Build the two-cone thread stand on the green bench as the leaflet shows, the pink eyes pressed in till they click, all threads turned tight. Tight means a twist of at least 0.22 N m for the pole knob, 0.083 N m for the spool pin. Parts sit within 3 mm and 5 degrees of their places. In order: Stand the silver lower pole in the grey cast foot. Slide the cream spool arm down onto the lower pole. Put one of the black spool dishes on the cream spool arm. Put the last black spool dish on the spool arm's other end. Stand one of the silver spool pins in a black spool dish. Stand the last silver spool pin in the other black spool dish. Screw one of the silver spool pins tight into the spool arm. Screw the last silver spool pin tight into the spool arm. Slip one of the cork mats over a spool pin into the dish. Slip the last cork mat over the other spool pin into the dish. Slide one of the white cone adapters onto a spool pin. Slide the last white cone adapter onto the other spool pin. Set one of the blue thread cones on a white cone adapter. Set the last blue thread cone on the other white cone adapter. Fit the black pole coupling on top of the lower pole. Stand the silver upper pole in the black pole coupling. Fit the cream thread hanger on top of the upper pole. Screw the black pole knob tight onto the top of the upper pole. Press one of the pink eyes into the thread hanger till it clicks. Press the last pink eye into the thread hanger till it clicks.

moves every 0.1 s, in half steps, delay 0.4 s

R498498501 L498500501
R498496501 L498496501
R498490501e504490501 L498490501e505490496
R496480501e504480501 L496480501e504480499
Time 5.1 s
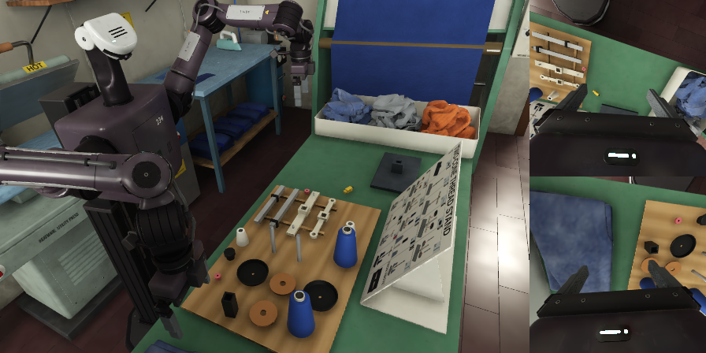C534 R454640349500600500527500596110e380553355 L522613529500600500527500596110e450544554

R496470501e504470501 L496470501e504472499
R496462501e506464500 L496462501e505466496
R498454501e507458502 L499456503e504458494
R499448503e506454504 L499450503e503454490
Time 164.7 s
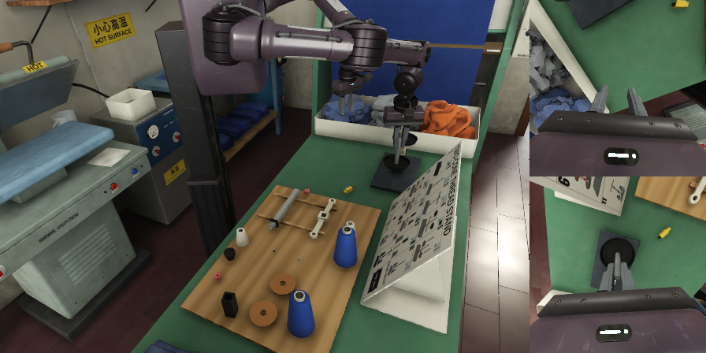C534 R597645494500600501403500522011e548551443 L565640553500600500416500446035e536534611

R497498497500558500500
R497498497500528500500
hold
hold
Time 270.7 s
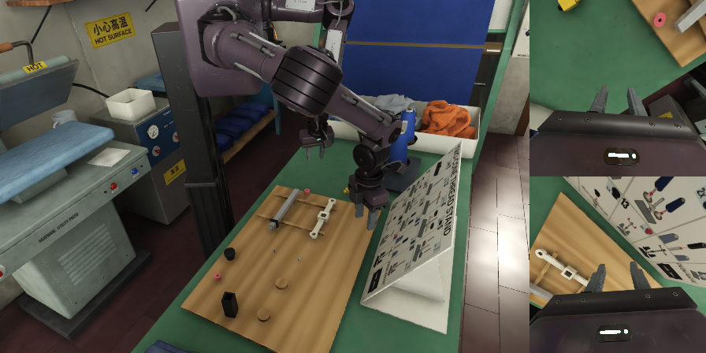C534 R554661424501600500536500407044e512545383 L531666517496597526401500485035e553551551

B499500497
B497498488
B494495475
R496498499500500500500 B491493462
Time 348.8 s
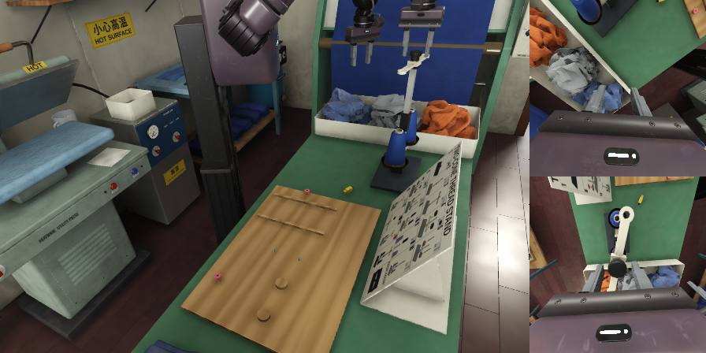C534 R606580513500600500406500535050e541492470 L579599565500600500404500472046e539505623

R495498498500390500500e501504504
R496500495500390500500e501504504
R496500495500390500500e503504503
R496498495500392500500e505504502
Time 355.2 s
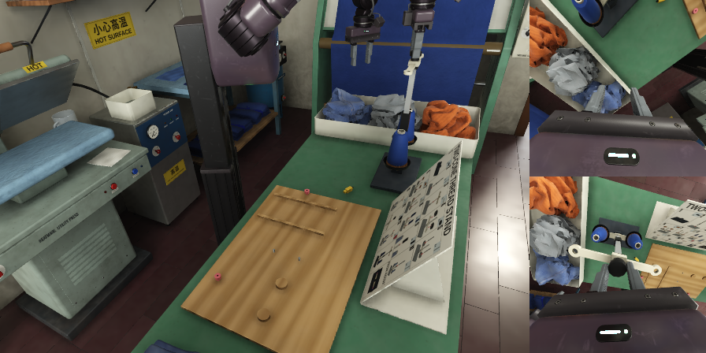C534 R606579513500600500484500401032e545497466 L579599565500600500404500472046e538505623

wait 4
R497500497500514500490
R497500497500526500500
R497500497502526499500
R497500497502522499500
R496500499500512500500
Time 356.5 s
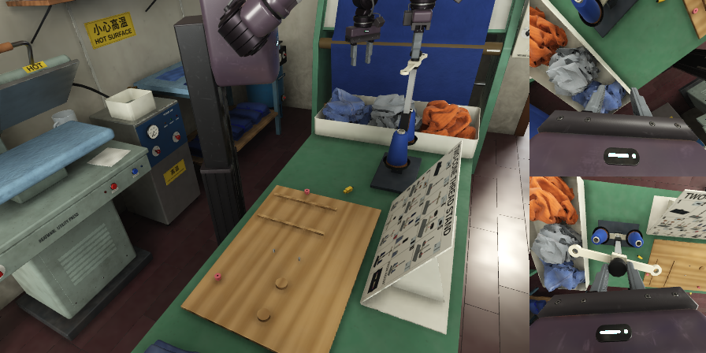C534 R606579513500600500471500404032e545498465 L579599565500600500404500472046e538505623

hold
hold
hold
hold
hold
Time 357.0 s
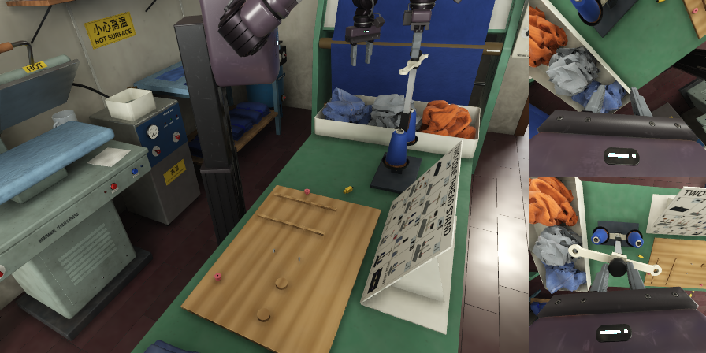C534 R606579513500600500468500405032e546498466 L579599565500600500404500472046e538505623

R497502497500482500500
R497502497500466500500
R495502498500464500500e493490511
R497502497500468500500
R497502497500478500500
R497502497500488500500
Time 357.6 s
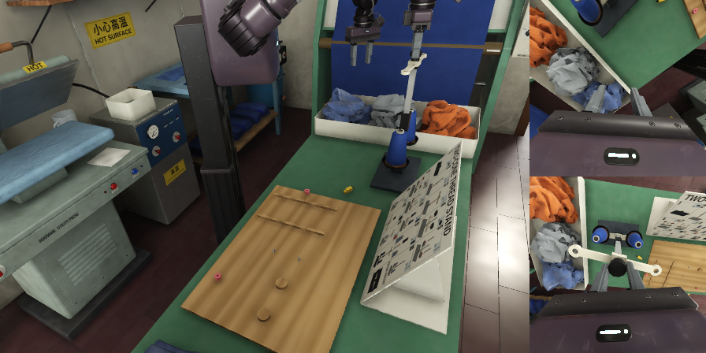C534 R606579513500600500476500403032e545498466 L579599565500600500404500472046e538505623

R497500497500494500500
hold
hold
R497502497500510500500
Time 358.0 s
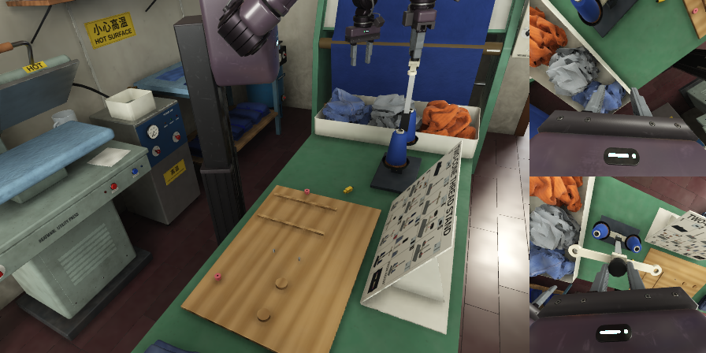C534 R605579513500600500496500400032e544495467 L578599565500600500404500472046e539505623

R495502498500518500500
R497502497500516500500
R497502497500510500500
hold
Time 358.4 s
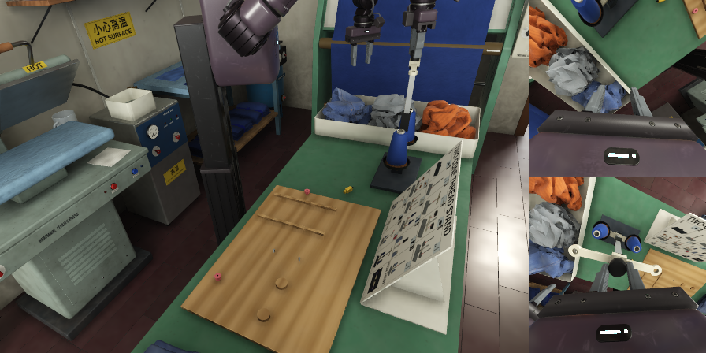C534 R606579513500600500498500400032e544495467 L579599565500600500404500472046e539505623

hold
R497500497500500500517
hold
hold
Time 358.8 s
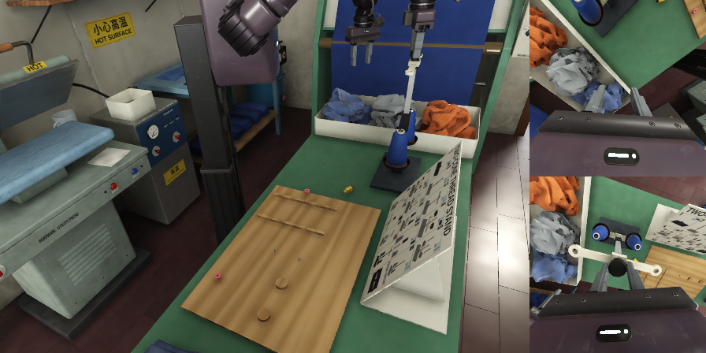C534 R606579513500600500487500401032e544496467 L579599565500600500404500472046e539505623

hold
hold
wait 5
R495496498 L494506496499500498490
R495480498 L476542486
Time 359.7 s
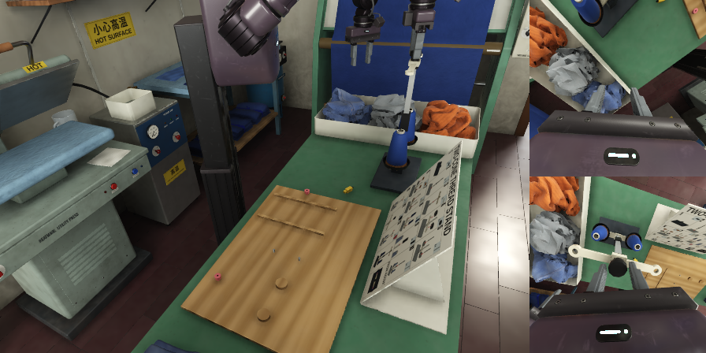C534 R606579513500600500487500401040e544496467 L579599565500600500404500472046e539505623

R493464494 L456584473500500500500
R484454478 L450602467e545554483
R467454457 L449602465e547560478
R447476430 L448602464
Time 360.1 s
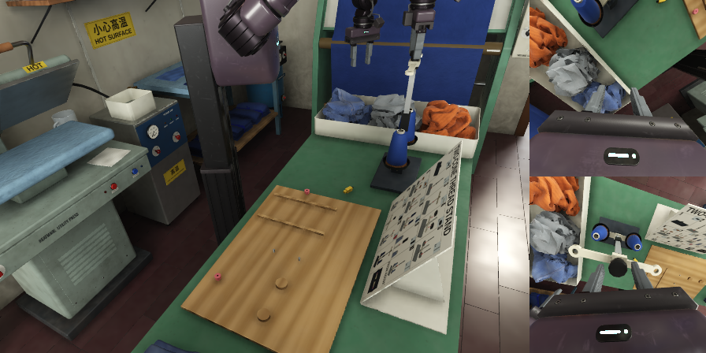C534 R605579513500600500487500401049e544496467 L578600564501600500404500472046e539505623

R431500410 L448602462e545576471
R426512402 L448602464e539584473
R427516405501502502487 L450602467e536578459
R433528410 L448602470
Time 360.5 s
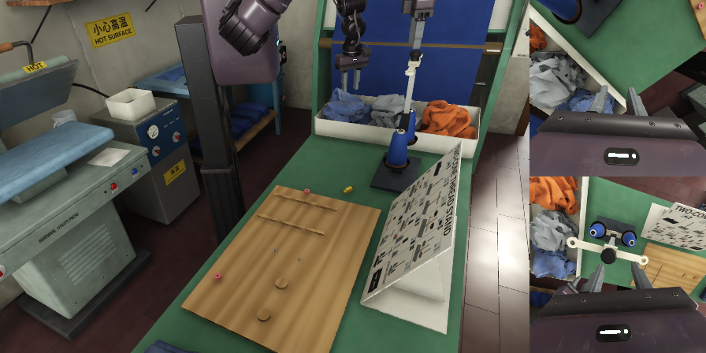C534 R601570507500600500487500401049e540491462 L567623558500600500404500472036e547515620

R441546415 L450600469e521592465
R453568424500500500500 L457586475e511586471
R466586431 L465566481e507560472
R475596439498502501500 L478542487
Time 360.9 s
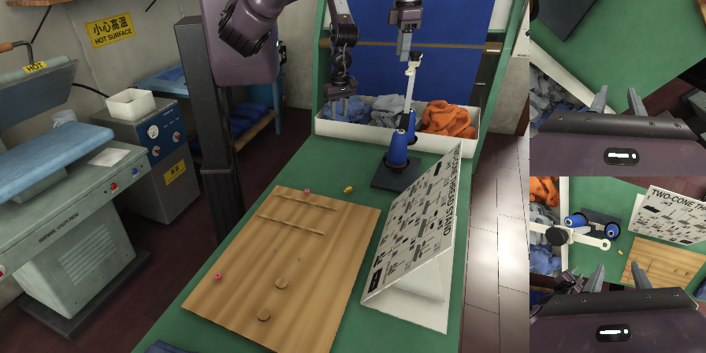C534 R586573486500600500486500401049e531489438 L556646550500600500404500472036e556532612

R480598446e509562454 L489520493
R481600447500502500500e509580448 L496508499
R480600446e502586448
R480600446500502500500e496582455
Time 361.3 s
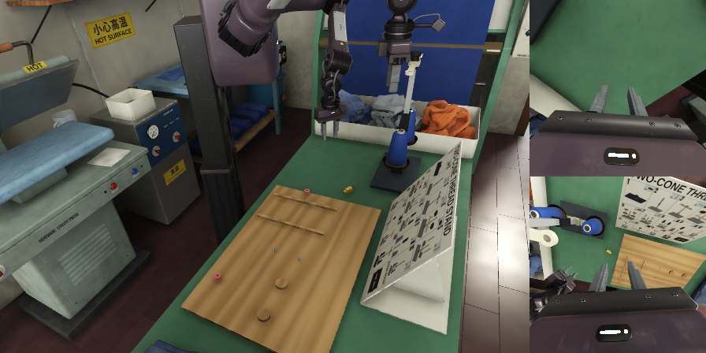C534 R577587471500600501486501401036e525495421 L549662545500600500404500472036e560549605

R480598446e493580464
R480598446499502498500e485582465
R481600447499502498500e483580470
R483600447e478580474
